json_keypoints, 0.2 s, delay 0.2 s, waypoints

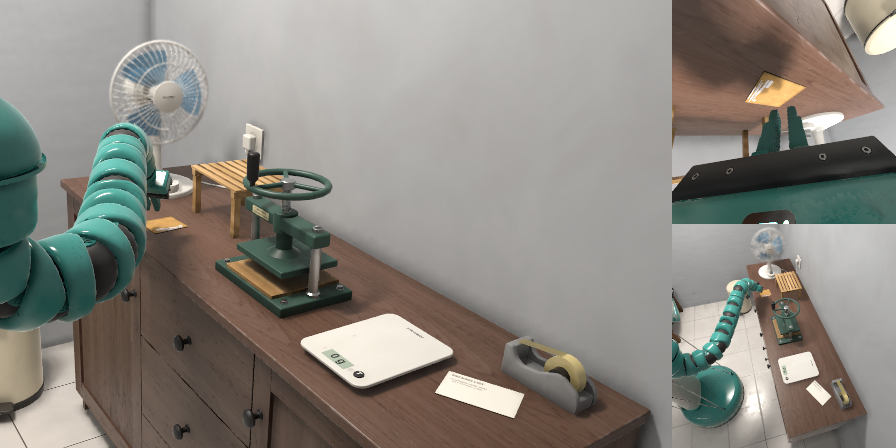R 624 474 803, 42 51 -75, -77 64 0, 12. Camera -41 -1012 1375, 59 73 -35, 79 -61 8
{"arm": {"points": [572.9, 412.8, 893.5, 635.9, 463.5, 803.4, 611.6, 483.8, 803.4]}}

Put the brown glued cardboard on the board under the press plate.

{"arm": {"points": [590.3, 430.4, 849.5, 653.4, 481.1, 759.5, 629.1, 501.4, 759.5]}}
